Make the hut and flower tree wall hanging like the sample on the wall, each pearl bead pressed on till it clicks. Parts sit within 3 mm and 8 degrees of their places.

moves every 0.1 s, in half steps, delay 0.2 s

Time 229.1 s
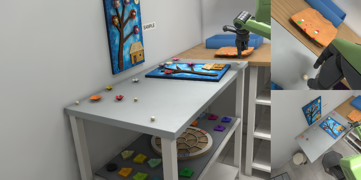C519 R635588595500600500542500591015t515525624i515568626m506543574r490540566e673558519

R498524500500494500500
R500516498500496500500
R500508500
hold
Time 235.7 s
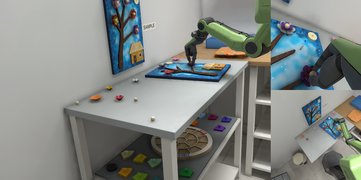C519 R569588597500600500453500588003t515532624i516557626m506543571r490540563e624560520

Rt500497500i500502500m500500501
Rt500497500i500503500
hold
Rt500498500
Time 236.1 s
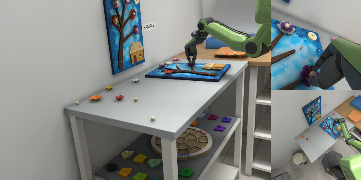C519 R569588597500600500453500588005t515530624i516558626m506543571r490540563e624560520

Rt500501500i499504500r500500501
Rt500499500i499506500m500500502r500500502
R500496498r500500503
R500492498t500499500m500500502
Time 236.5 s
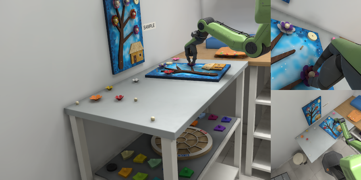C519 R569588597500600500453500588008t515529624i516561626m506544572r490540563e624560520

R500482500i500502500
R501474506500502500500
R511470522500508500500
R524476542500514500500t500496500i500504500
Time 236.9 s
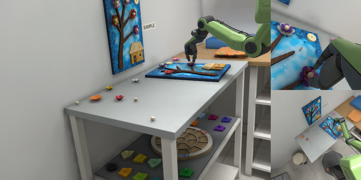C519 R569585597500600500453500588011t515528624i515566626m506544574r490540566e624560520

R533492556500518500500t500488500i500512500
R535508558500518500500t500480500i500520500
R522510536500512500500
hold
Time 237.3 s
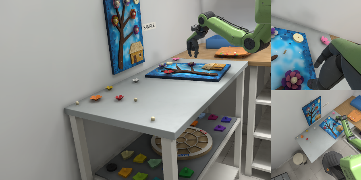C519 R573581604500600500461500592018t515524624i515570626m506544574r490540566e625556526

hold
hold
hold
B500500505
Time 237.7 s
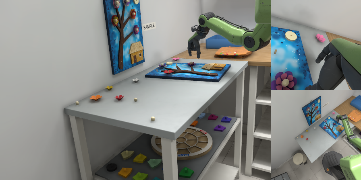C519 R576583609500600500466500594042t515507624i515586626m506544574r490540566e626554529

B500500515
B500500527
B500500537
R498500500 B500500545
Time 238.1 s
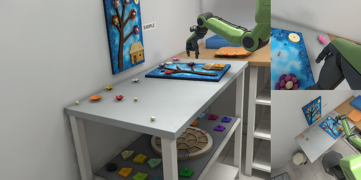C519 R574583608500600500464500593042t515507624i515586626m506544574r490540566e625555529

R498500500 B500500553
B500500561
R498500498 B500500568
B500500573
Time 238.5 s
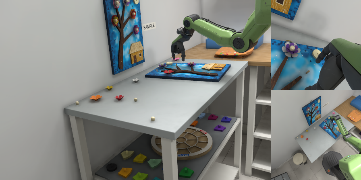C519 R549583599500600500450500587042t515507624i515586626m506544574r490540566e613554528

R498498498 B500500577
B500500579
B500500581
B500500583
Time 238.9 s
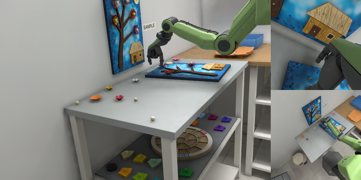C519 R515583579500600499433501574042t515507624i515586626m506544574r490540566e594554524

B500500582
B500500579
B500500575
B500500570
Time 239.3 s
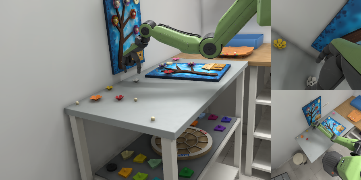C519 R485583549500600500417501555042t515507624i515586626m506544574r490540566e574554515

B500500564
B500500557
R500500500 B500500549
B500500540
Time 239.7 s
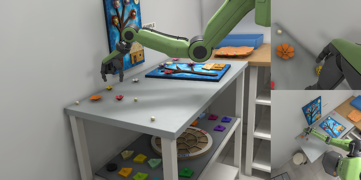C519 R467583523500600500408501540042t515507624i515586626m506544574r490540566e559554504

R502500501 B500500531
B500500521
B500500511
R501500501
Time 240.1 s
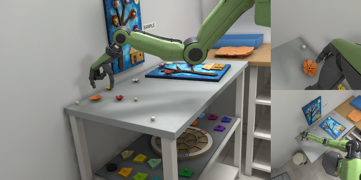C519 R458583503500600500404500528042t515507624i515586626m506544574r490540566e552554496

hold
R500500500
hold
hold
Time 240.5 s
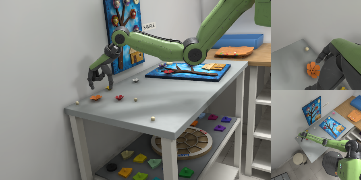C519 R457583500500600500403500526042t515507624i515586626m506544574r490540566e551555494

R464514513
R432524524500502500500
R446518521
hold
hold
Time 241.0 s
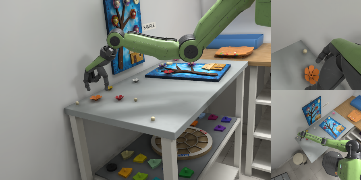C519 R450585502501600500404501527042t515507624i515586626m506544574r490540566e545550494

R503498500
R500500500
R497492500e500490500
R500474500e500474500
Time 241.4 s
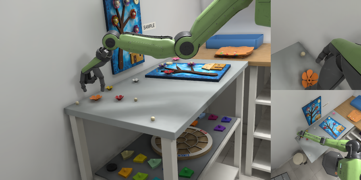C519 R448586503500600500404500527042t515507624i515586626m506544574r490540566e544548495

R500460500e501462501
R503460500e501460501
R500470500e501468501
R500486500e500484500
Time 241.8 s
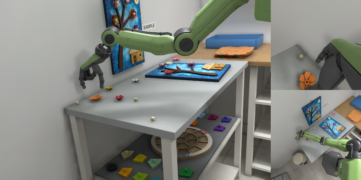C519 R447581503500600500404500527042t515507624i515586626m506544574r490540566e544543495

hold
hold
hold
hold
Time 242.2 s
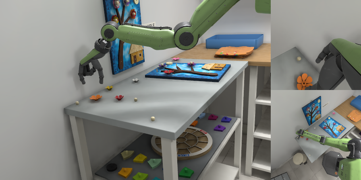C519 R447577503500600500404500527042t515507624i515586626m506544574r490540566e544539495

R503534511501502501500
R507564520500504503500
R506554517
hold
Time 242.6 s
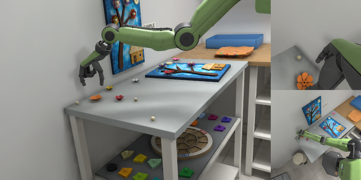C519 R448582505500600500404500528042t515507624i515586626m506544574r490540566e544540495

R500500500500500500500
hold
R500502500
R499516499499500499500
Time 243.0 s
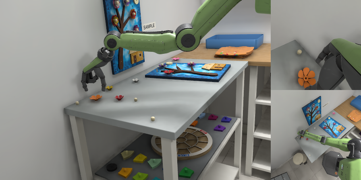C519 R448586506499600500404499529042t515507624i515586626m506544574r490540566e546541496

R499528499
R500534497
R500530500500498500500
R500524500
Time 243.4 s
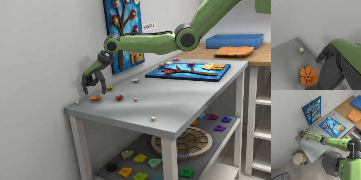C519 R448590506500600499404500529042t515507624i515586626m506544574r490540566e545540495

R500514500
R500508500
hold
hold
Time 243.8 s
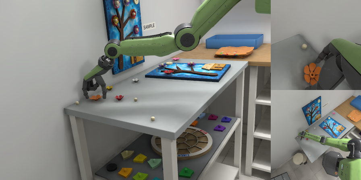C519 R448595506500600500404500528042t515507624i515586626m506544574r490540566e545540495

Rt500505500i500497500
Ri500496500
Rt500505500
Rt500504500i500496500
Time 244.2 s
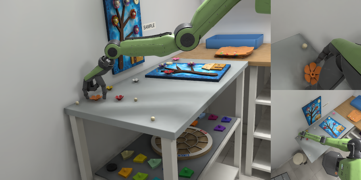C519 R448595506500600500404500528041t515508624i515586626m506544574r490540566e545540495

Rt500503500i500496500
Rt500503500i500496500
Rt500503500i500495500
Rt500504500i500495500
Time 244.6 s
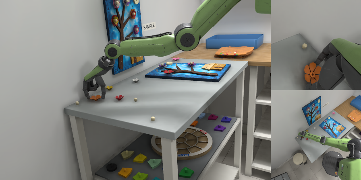C519 R448595506500600500404500528033t515514624i515581626m506544574r490540566e545540495

Rt500504500i500494500
Rt500504500i499494500
Rt500501500i500497500
Ri500498499m500500499r500500499
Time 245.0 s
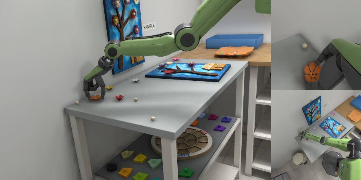C519 R448595506500600500404500528027t515517624i515575626m506544574r490540566e545540495

Rm500500498r500500498
hold
hold
hold
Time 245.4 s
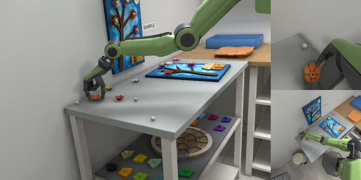C519 R448595506500600500404500528027t515516625i515574625m506544573r490540564e545540495

hold
hold
R500500497
hold
Rt500503499m500500499
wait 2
R500488500t500502500
